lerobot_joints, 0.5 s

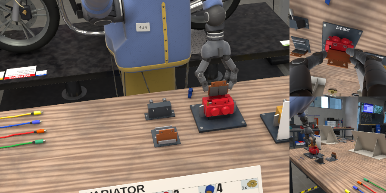R joints 132 5 -107 110 -69 19 97, 658 152 142, 29 -2 -96, -11 99 -6, 63, tips 0 -44 176, 15 34 177, -15 49 178. Torso joints 649. Camera 1875 -271 1034, -80 9 -59, 16 99 -6
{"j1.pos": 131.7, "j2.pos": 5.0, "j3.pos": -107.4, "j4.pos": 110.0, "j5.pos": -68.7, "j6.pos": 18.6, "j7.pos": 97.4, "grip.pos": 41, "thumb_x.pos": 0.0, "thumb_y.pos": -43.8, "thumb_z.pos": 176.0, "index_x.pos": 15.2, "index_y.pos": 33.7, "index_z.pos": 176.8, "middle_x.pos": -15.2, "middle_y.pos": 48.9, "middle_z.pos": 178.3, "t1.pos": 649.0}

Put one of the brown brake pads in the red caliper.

{"j1.pos": 130.3, "j2.pos": 4.6, "j3.pos": -107.9, "j4.pos": 111.2, "j5.pos": -68.4, "j6.pos": 16.1, "j7.pos": 98.9, "grip.pos": 31, "thumb_x.pos": 0.0, "thumb_y.pos": -32.6, "thumb_z.pos": 174.3, "index_x.pos": 15.2, "index_y.pos": 33.5, "index_z.pos": 176.9, "middle_x.pos": -15.2, "middle_y.pos": 31.3, "middle_z.pos": 175.9, "t1.pos": 649.0}
